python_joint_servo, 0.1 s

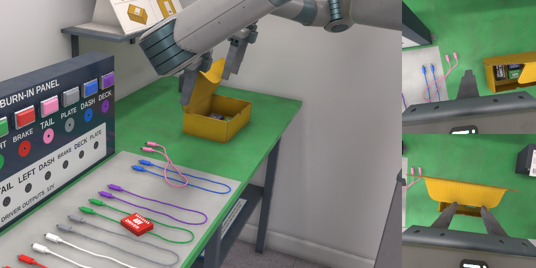R joints 41 34 -58 112 43 -95 51, 562 -160 197, 21 4 -98, 17 -99 0, 73. L joints 49 28 -76 106 40 -83 84, 571 79 158, 27 -8 -96, 17 -98 13, 0. Torso joints 930. Base. Camera -193 1144 629, 50 -77 -40, -82 -57 7
right.servo_j([0.718, 0.585, -1.018, 1.952, 0.756, -1.664, 0.894])
right.gripper.move(0.073)
left.servo_j([0.853, 0.491, -1.328, 1.849, 0.702, -1.452, 1.461])
left.gripper.move(0.000)
torso.move(0.930)
base.move(0.000, 0.000, 0.000)

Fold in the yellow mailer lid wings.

right.servo_j([0.663, 0.724, -0.968, 2.036, 0.810, -1.582, 0.864])
left.servo_j([0.869, 0.493, -1.293, 1.821, 0.724, -1.395, 1.430])
left.gripper.move(0.001)
torso.move(0.931)
